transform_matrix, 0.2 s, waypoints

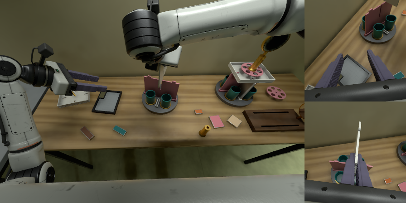R 531 -52 269, 66 -24 -71, -33 -94 0, 5. L 511 208 184, 46 -57 -68, -78 -62 0, 62. Base. Camera 143 -2 562, 58 -2 -81, -3 -100 0
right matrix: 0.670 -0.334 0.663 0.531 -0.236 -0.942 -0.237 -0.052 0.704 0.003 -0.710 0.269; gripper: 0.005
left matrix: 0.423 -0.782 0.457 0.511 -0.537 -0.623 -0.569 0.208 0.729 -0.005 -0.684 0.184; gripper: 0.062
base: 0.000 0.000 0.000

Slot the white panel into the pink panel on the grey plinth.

right matrix: 0.669 -0.330 0.666 0.533 -0.236 -0.944 -0.231 -0.048 0.705 -0.003 -0.709 0.259; gripper: 0.000
left matrix: 0.423 -0.783 0.457 0.510 -0.537 -0.622 -0.570 0.207 0.730 -0.005 -0.683 0.184
